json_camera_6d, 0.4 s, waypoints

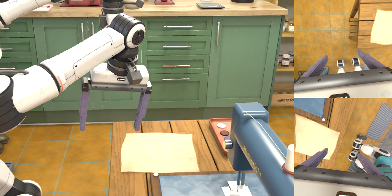R -92 67 894, -20 81 55, -96 -4 -29, 128. L -105 -115 1173, 0 92 40, 20 39 -90, 128. Camera 1325, 0 -92 -40
{"right": {"position": [-0.092, 0.067, 0.894], "rotation": [0.211, 0.584, -0.784, -0.958, -0.037, -0.285], "gripper": 0.128}, "left": {"position": [-0.105, -0.115, 1.173], "rotation": [0.981, -0.075, 0.181, 0.196, 0.392, -0.899], "gripper": 0.128}}

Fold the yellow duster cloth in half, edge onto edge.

{"right": {"position": [-0.043, 0.039, 0.888], "rotation": [-0.017, 0.402, -0.916, -1.000, -0.010, 0.013], "gripper": 0.128}, "left": {"position": [-0.105, -0.115, 1.173], "rotation": [0.981, -0.074, 0.181, 0.196, 0.391, -0.899], "gripper": 0.128}}
